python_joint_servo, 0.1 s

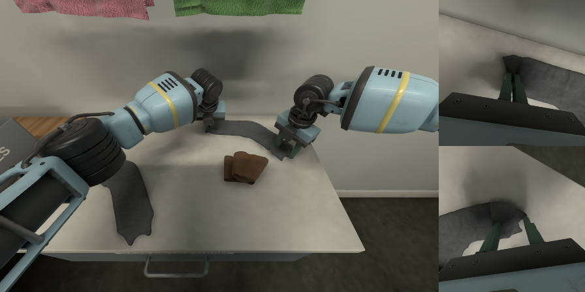R joints 128 38 -106 88 -85 76 -77, 580 -220 804, 2 2 -100, -80 -60 -3, 48. L joints 112 2 -78 48 61 -79 48, 705 38 797, 30 1 -95, 3 -100 0, 5. Torso joints 322. Base. Head 0 48. Camera 219 0 1221, 67 0 -74, 0 -100 0
right.servo_j([2.242, 0.658, -1.853, 1.542, -1.485, 1.326, -1.352])
right.gripper.move(0.048)
left.servo_j([1.948, 0.033, -1.362, 0.844, 1.071, -1.386, 0.834])
left.gripper.move(0.005)
torso.move(0.322)
base.move(0.000, 0.000, 0.000)
head.move(0.001, 0.838)

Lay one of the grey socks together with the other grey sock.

right.servo_j([2.234, 0.664, -1.848, 1.551, -1.496, 1.299, -1.347])
left.servo_j([1.943, 0.029, -1.363, 0.835, 1.072, -1.380, 0.830])
left.gripper.move(0.007)
